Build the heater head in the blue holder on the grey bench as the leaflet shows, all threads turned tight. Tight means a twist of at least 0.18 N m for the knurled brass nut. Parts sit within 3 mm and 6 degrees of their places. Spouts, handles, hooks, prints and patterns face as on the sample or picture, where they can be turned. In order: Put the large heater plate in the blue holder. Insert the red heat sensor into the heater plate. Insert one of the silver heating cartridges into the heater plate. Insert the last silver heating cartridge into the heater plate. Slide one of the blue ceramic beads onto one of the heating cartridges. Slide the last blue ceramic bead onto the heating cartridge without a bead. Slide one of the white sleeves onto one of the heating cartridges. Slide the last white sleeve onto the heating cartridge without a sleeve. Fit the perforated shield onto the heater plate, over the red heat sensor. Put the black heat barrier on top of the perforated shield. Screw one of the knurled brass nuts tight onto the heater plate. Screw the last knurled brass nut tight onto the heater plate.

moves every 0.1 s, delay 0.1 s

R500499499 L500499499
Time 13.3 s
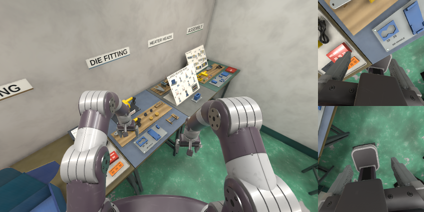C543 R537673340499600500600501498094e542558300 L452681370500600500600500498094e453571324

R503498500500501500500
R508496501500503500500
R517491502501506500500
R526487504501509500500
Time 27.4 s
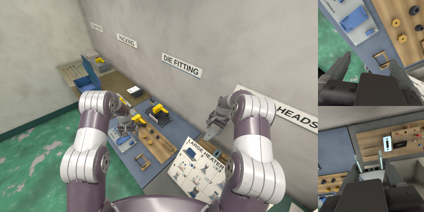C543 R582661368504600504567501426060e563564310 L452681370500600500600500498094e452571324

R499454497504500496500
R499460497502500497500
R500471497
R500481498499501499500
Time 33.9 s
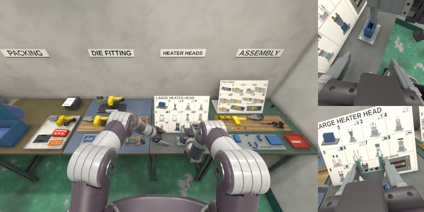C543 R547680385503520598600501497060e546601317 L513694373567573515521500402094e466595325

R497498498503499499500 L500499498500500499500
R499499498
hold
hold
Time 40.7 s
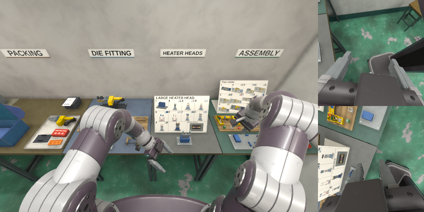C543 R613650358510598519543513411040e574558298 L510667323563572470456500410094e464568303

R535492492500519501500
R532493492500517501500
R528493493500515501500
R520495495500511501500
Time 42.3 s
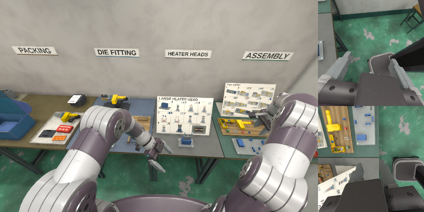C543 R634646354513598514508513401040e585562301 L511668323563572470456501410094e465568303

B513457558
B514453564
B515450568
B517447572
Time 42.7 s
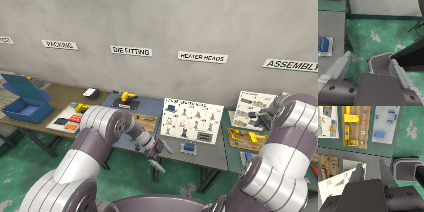C543 R633646355513598514508513401040e584562302 L510667323563572470456500410094e465568303

B518444577
B518443578
B518443578
B518444578
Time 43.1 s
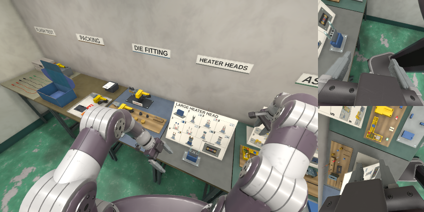C543 R633646355513598514508513401040e584562303 L510667323563572470456500410094e465568304

B517445576
B517447573
B516450568
B514453563
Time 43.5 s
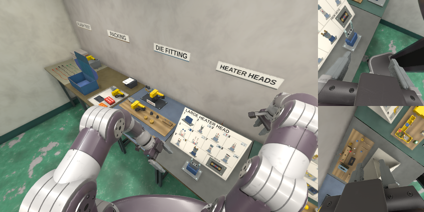C543 R633646355513598514508513401040e584562302 L510667323563572470456500410094e464568304

B512459556
B510464549
B508470541
B507476532
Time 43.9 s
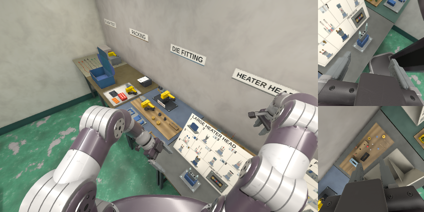C543 R633646354513598514508513401040e582562300 L509668322562572470456500410094e463568303

R498498498 B505483524
B502490514
hold
hold
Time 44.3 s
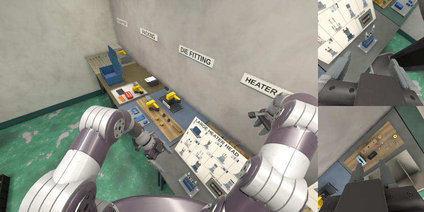C544 R633646354513598514508513401040e582562298 L509668322562572470456500410094e462568303

hold
hold
hold
hold
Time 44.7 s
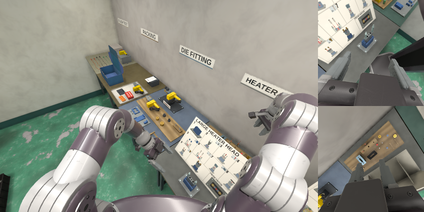C543 R633646354513598514508513401040e583562299 L510667323563572470456500410094e464568304

hold
hold
hold
hold
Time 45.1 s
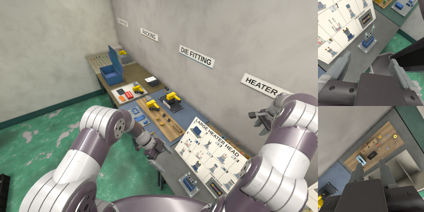C543 R633646354513598514508513401040e583562299 L510667323563572470456500410094e463568303

R499500499 L499500499
R499505499e500507500 L499505499e500506500
R499513499e500515500 L499514499e500515500
R499519499e500520501 L499520499e500521501
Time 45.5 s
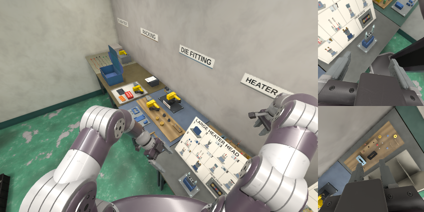C543 R633646354513598514508513401040e583563299 L510668323562572470456500410094e463570304

R499523499e501522501 L499524499e501523502
R499524499e501523501 L499525499e501524503
R499520499e500521500 L499521500e500521501
R499517499e500520500 L499518499e500520499
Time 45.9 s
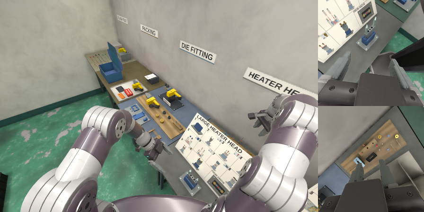C543 R633648354513598514508513401040e583564299 L510669323563572470456500410094e464571304

R499512499e499518499 L499513499e499516497
R499506499e499512499 L499506499e500509497
R499500499
hold
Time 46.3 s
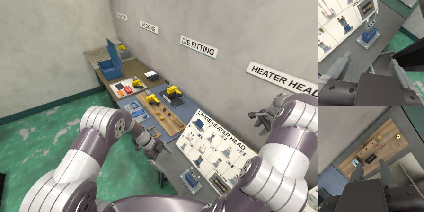C543 R633646354513598514508513401040e583562299 L510667323563572470456501410094e463568303

hold
hold
R500506499500502500500
R500515498499505501497
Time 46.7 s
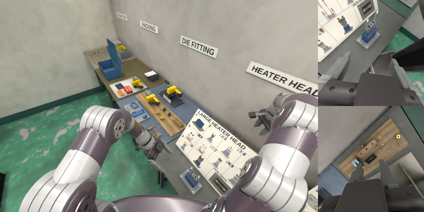C543 R633646354513598514507513401040e583563299 L510667323563572470456500410094e463568303

R502527499498509502500
R503539499497512503500
R503548499496515503500
R504551498495516503497
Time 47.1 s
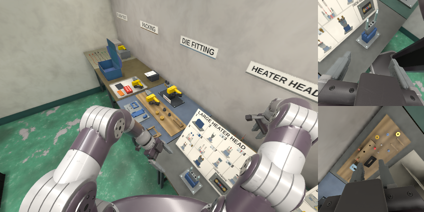C543 R635661354510599508492509401037e589573305 L510667323563572470456500410094e464568303

R503548498496515503500
R503543498497514503500
R502532498498511502500
R501518499499506501500
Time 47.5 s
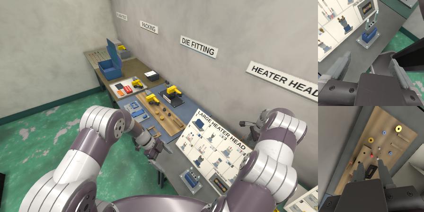C543 R636682353505600499469501405034e594587311 L510667323563572470456500410094e463568303

R500507499
R499501499500501500500
hold
hold
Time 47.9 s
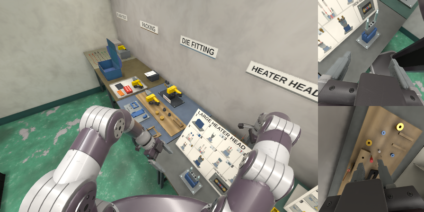C543 R637685354505600498466500406034e595589311 L510667323563572470456500410094e463568303

R499504498500499499496
R500510498500499499491
R500512499
R500512499
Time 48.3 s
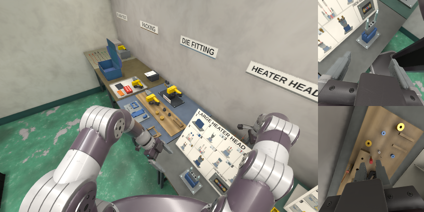C543 R637688353505600498466500406025e595592312 L510667323563572470456500410094e463568303

R499511499
R499509499
R499504499
R499500499500500500497
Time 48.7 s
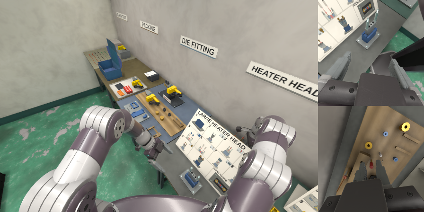C543 R637693353505600498466500406025e596595313 L510667323563572470456500410094e463568303

hold
hold
R499499499501500500485
hold
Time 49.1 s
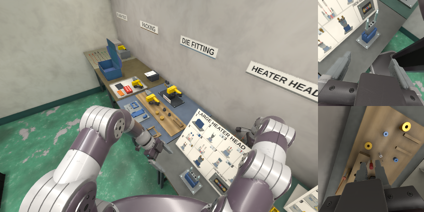C543 R637693353505600498466500406009e596595312 L510667323563572470456500410094e463568303

hold
hold
hold
R499493499
R499485499
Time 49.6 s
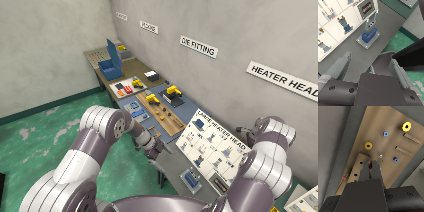C543 R637692353505600499466500406008e596594312 L510667323563572470456500410094e463568303

R499477499500501499500
R497469499501502498500
R492461496502503499500
R486457493502505499500
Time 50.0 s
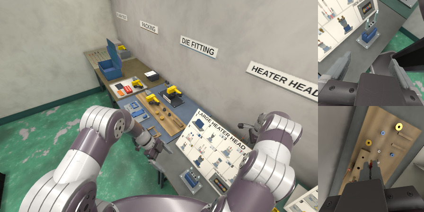C543 R635680353507600500464503407008e592583309 L510667323562572470456500410094e463568303

R481455491502506499500
R478454490502506499500
R477455489502506498500
R478455489503506498500
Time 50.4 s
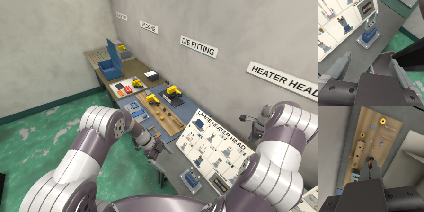C543 R628662349510600503456507410008e586570304 L510667323562572470456500410094e463568303

R478454490504506498500
R477454490505507498500
R475456489505507498500
R474457488505506499500
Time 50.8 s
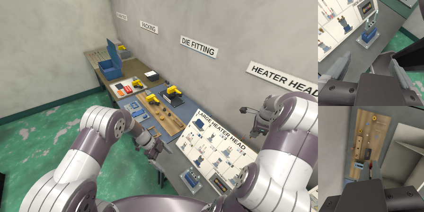C543 R617640345515598510447516417008e571552290 L510667323562572470456500410094e464568304

R470460486505506499500
R465465484505506500500
R460474481503506501500
R456484479502506502500
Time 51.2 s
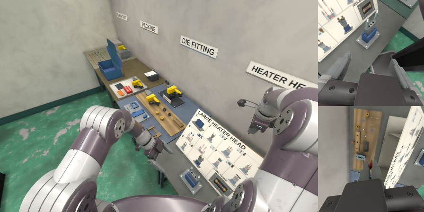C543 R603625338517597515440523423008e558543276 L510667323562572470456500410094e464568304

R454495478501506504500
R454504478499506505500
R455512478497506505500
R456519478496506506500
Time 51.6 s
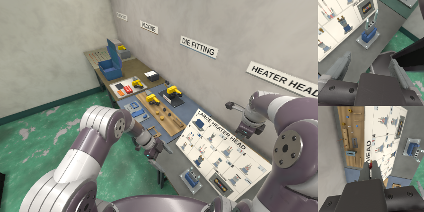C543 R583627329514598513433519429008e549541264 L510667323563572470456500410094e464568304

R457523478494506506500
R458526478493506506500
R459527478493506505500
R459527479493507505500
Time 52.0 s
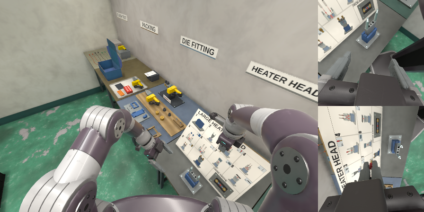C543 R565638320507600503425508434008e547542262 L510667323563572470456500410094e464568304

R460529480494507504500
R461530480496506503500
R465532482497506502500
R472533486499505501500
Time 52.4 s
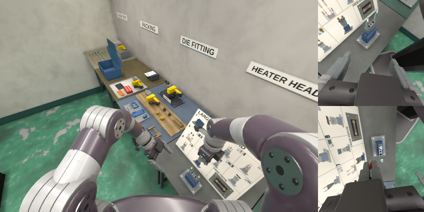C543 R548651312504600496419501442008e546543267 L510667323563572470456500410094e464568304

R483532492500503501500
R493529496
R498522498500501502500
R499515499
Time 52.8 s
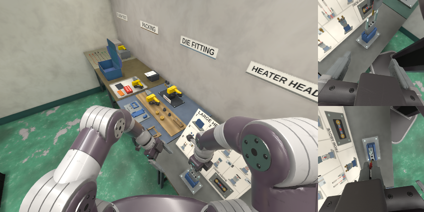C543 R544664310503600495417500444008e545547276 L510667323563572470456500410094e464568304

R500507499
R500502499
hold
hold
R499503499501500500500
